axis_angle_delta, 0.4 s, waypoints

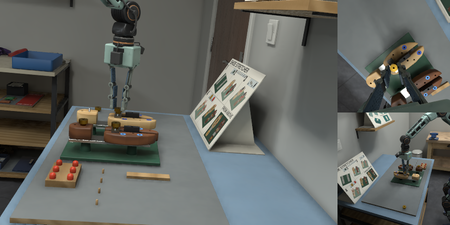R 504 360 932, 0 1 -100, 92 -39 0, 24. Base. Camera 546 -853 1229, 9 96 -25, 99 -7 10

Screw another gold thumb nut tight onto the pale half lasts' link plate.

position: 0.0 -0.1 0.0; rotation: -0.01 0.00 -1.00 55.7; gripper: 1.3
base: 0.0 0.0 0.0
